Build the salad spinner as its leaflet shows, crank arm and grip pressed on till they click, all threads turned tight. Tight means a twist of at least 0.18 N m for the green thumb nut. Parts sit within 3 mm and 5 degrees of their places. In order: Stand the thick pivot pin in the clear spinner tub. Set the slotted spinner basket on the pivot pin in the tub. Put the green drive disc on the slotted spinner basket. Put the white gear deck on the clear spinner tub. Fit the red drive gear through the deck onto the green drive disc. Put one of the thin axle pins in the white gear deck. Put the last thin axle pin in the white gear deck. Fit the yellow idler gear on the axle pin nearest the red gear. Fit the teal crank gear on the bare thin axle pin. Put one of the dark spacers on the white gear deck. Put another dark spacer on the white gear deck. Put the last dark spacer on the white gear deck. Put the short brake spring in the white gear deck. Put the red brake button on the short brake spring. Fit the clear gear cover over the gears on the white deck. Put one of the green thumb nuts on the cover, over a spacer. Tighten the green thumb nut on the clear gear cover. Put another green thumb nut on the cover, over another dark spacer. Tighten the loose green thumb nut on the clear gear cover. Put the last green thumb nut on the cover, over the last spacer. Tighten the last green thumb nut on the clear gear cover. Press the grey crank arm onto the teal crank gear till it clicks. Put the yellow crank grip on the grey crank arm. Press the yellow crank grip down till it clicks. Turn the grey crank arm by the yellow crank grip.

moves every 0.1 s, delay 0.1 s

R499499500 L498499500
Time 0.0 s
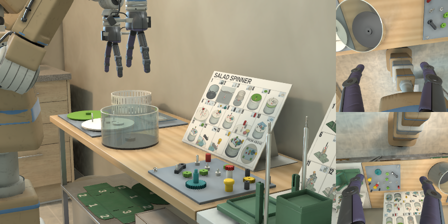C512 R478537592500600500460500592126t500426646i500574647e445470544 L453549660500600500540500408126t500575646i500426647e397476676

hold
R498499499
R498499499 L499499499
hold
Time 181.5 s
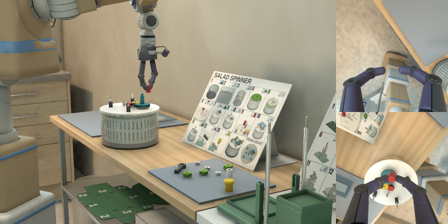C512 R476566698498600498452497412012t500484646i500514647e483475652 L371561765498600499599502488026t500522630i500479630e327475736

R451515534500484501500e467508542
R459521527501486501500e471518535
R474524516501491501500
R487521506
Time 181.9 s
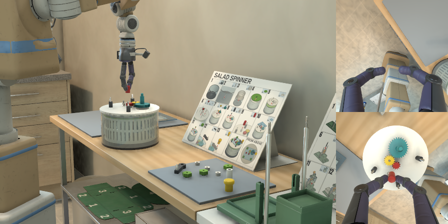C512 R457573711497600497473496404012t500484646i500514647e472481666 L370561765498600499599502488026t500522630i500479630e327475736

R496511500
R499503499
hold
hold
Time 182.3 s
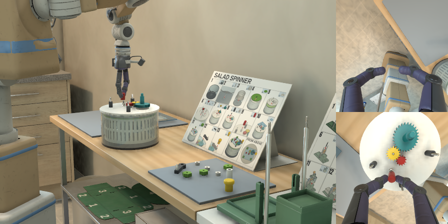C512 R455578712497600498474497403012t500484646i500514647e471483667 L371561764498600499599502488026t500522630i500479630e327475736

hold
hold
R500498498
R500498497
hold
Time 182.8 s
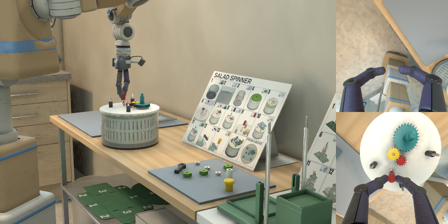C512 R456578712497600498474497404012t500484646i500514647e471483667 L370561765498600499599502488026t500522630i500479630e327475736

hold
hold
R500500500500500499500
R500501500499500498500
R499503499
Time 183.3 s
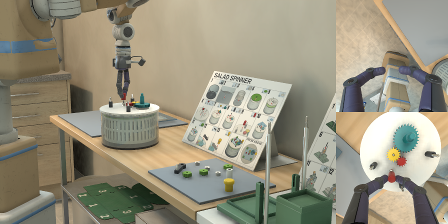C512 R456578712498600497474497404012t500484646i500514647e471483667 L371561765498600499599502488026t500522630i500479630e327475736

R499504499500500499500
R499505499
R499505498
hold
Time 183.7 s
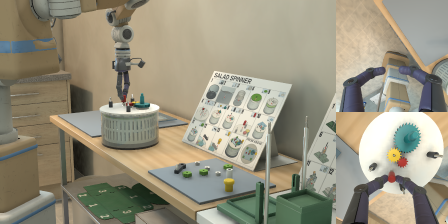C512 R456581713499600497474497404012t500484646i500514647e470484668 L370561765498600499599502488026t500522630i500479630e327475736

hold
hold
Lt500504502i500496503
Lt500522510i500478512
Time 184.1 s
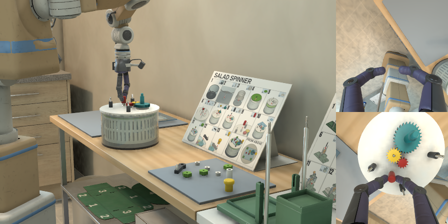C512 R456581712499600497474497404012t500484646i500514647e470485668 L370561765498600499599502488028t500523631i500479631e327475736

Lt500551509i500448511
Lt500565498i500429498
Lt500555488i500439487
Lt500531487
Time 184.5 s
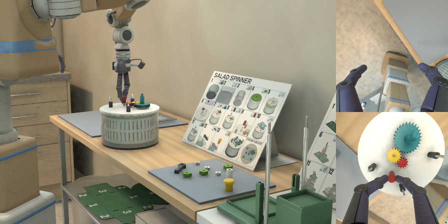C512 R456581712499600497474497404012t500484646i500514647e470485668 L370561765498600499599502488126t500587635i500412638e327475736

Lt500514491
Lt500506496
hold
Rt500504499i500494498 Lt500497503i500504503
Rt500499500i500499500 Lt500485510i500521514
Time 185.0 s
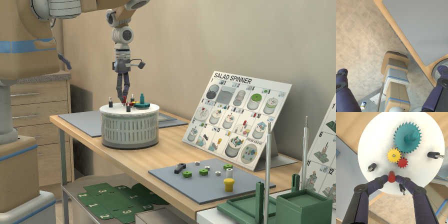C512 R456581712499600497474497404012t500484646i500514647e470485668 L370561765498600499599502488126t500601626i500398629e327475736

Rt500498500i500502500 Lt500495504i500506503
Rt500496500i500504500 Lt500493505i500513508
R500499499t500493500i500509500 Lt500504498i500494495
Rt500493500
